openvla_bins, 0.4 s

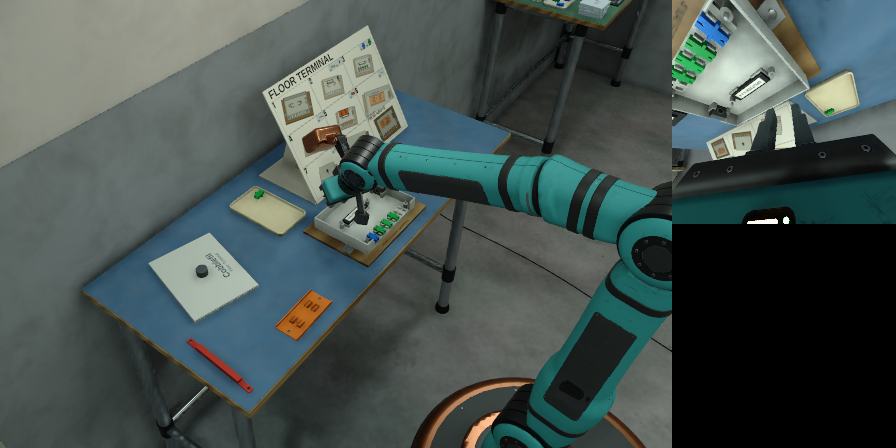R 3 -54 1392, -25 28 93, -88 33 -34, 22. Camera 1010, 0 -73 -69

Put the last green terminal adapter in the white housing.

56 101 157 142 191 190 50
